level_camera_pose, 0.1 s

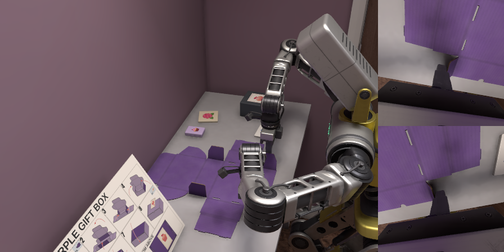R 238 905 1162, 0 100 0, 37 -1 93, 0. L 131 906 889, 0 100 -1, 36 1 93, 0. Base. Camera 960, -4 55 83, 100 7 0
R560726540500600500537499593000 L533727472500600499536501593000 B500500500

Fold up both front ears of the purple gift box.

R557725535500600500537500593001 L535725478500600500536500593000
